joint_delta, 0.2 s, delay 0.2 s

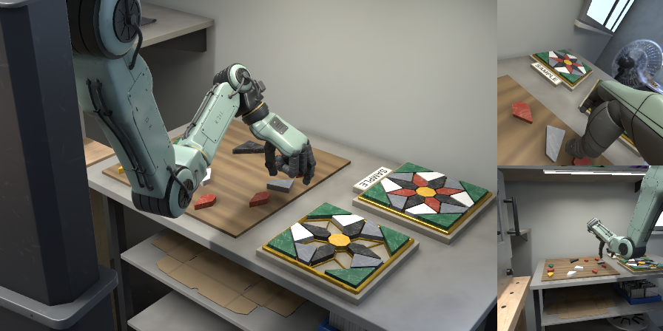R joints -5 18 95 -40 -106 86, 620 -81 73, 15 -1 -99, -3 -100 1, 44, tips 19 13 149, 19 99 150, 7 52 89, -13 49 79. Torso joints 735. Base. Camera -633 -633 821, 78 41 -47, 47 -88 1

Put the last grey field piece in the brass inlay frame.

R466522432506527567499t500500500i500500500m500500500r500500499 B500500500
